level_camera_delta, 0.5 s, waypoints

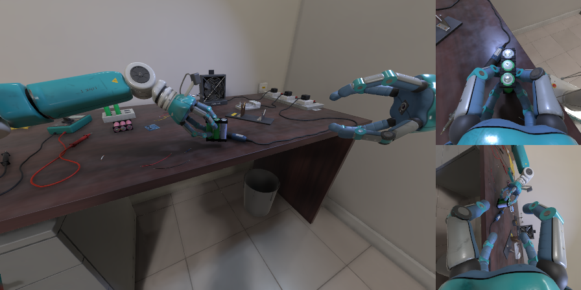R 216 78 256, -90 21 38, 26 -45 86, 74, tips 0 -48 123, 39 0 123, 0 39 123, -39 0 123. L -19 172 405, 81 58 -1, 40 -57 -71, 24, tips 0 18 122, 19 0 122, 0 -20 122, -19 0 122. Camera 990, 0 49 87, 100 0 0

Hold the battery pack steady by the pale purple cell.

R467583555524493479481t500510500i495500500m500495500r505500500 L553515471500524500485t500492497i489500495m500512495r511500495
